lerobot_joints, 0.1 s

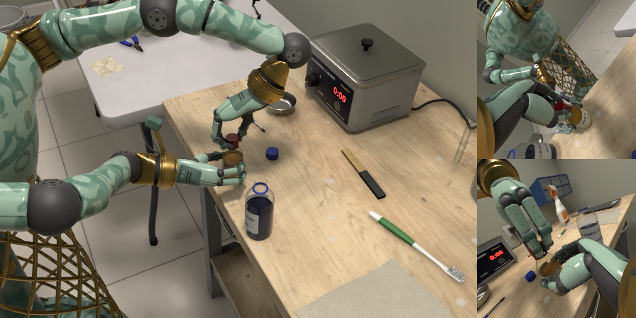R joints 78 -23 58 75 2 68 13, 405 226 50, 36 87 -34, 93 -38 0, 32, tips 13 15 104, 19 59 105, 4 60 104. L joints 113 15 5 41 6 -105 -152, 406 229 101, 0 0 -100, 80 59 0, 12, tips 22 -26 104, 20 -54 105, 4 -48 104. Torso joints 619. Camera 630 -376 675, -24 68 -69, 94 33 0
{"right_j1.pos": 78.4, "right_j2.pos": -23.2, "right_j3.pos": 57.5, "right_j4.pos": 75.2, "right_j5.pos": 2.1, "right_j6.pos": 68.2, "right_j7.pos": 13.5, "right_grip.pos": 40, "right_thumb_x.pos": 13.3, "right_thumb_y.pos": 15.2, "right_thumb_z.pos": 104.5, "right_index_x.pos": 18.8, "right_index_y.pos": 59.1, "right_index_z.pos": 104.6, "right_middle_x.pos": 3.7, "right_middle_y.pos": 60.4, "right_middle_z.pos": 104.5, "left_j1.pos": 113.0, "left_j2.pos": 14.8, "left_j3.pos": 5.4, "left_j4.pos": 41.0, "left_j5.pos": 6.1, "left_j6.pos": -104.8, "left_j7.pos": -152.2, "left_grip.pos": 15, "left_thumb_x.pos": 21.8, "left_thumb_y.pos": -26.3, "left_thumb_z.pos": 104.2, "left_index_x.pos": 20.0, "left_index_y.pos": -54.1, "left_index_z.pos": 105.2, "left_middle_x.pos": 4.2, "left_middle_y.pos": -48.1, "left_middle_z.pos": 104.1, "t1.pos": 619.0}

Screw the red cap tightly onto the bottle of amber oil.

{"right_j1.pos": 78.2, "right_j2.pos": -22.9, "right_j3.pos": 57.3, "right_j4.pos": 75.0, "right_j5.pos": 1.9, "right_j6.pos": 67.5, "right_j7.pos": 13.7, "right_grip.pos": 21, "right_thumb_x.pos": 13.5, "right_thumb_y.pos": 48.1, "right_thumb_z.pos": 93.1, "right_index_x.pos": 17.3, "right_index_y.pos": 39.9, "right_index_z.pos": 98.1, "right_middle_x.pos": 3.6, "right_middle_y.pos": 50.6, "right_middle_z.pos": 102.3, "left_j1.pos": 112.1, "left_j2.pos": 14.6, "left_j3.pos": 5.5, "left_j4.pos": 39.8, "left_j5.pos": 4.9, "left_j6.pos": -105.9, "left_j7.pos": -154.4, "left_grip.pos": 1, "left_thumb_x.pos": 10.3, "left_thumb_y.pos": -56.3, "left_thumb_z.pos": 89.2, "left_index_x.pos": 17.4, "left_index_y.pos": -35.9, "left_index_z.pos": 98.2, "left_middle_x.pos": 4.5, "left_middle_y.pos": -39.1, "left_middle_z.pos": 99.5, "t1.pos": 618.5}
